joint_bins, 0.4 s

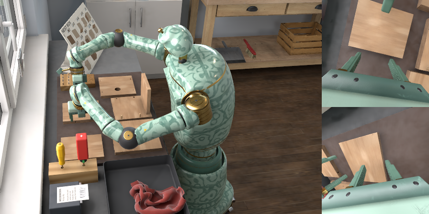R joints 112 35 -93 80 135 -92 70, 623 -146 74, 1 32 -95, 3 -95 -32, 56. L joints 88 13 -55 77 114 -117 7, 614 13 66, 2 -37 -93, -100 -4 0, 80. Torso joints 167. Base. Camera 585 1482 1215, -19 -78 -59, -98 19 6

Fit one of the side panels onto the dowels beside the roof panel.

128 128 128 128 128 128 128 130 127 128 129 128 129 128 124 184 128 128 128 128
